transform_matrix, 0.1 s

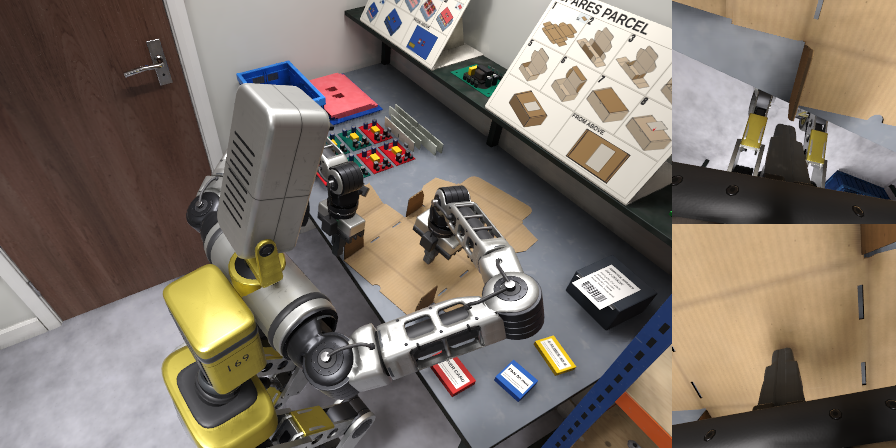R 443 -69 24, -1 14 -99, 6 -99 -14, 0. L 270 69 52, -14 -1 -99, 6 -100 0, 0. Base. Camera -149 -515 876, 41 57 -71, 80 -60 -3
right matrix: 0.998 0.061 -0.014 0.443 0.063 -0.988 0.141 -0.069 -0.005 -0.142 -0.990 0.024; gripper: 0.000
left matrix: 0.989 0.059 -0.139 0.270 0.058 -0.998 -0.010 0.069 -0.139 0.002 -0.990 0.052; gripper: 0.000
base: 0.000 0.000 0.000

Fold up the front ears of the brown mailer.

right matrix: 0.998 0.062 -0.013 0.443 0.063 -0.988 0.141 -0.069 -0.004 -0.142 -0.990 0.009; gripper: 0.001
left matrix: 0.989 0.058 -0.139 0.281 0.057 -0.998 -0.009 0.070 -0.140 0.001 -0.990 0.053
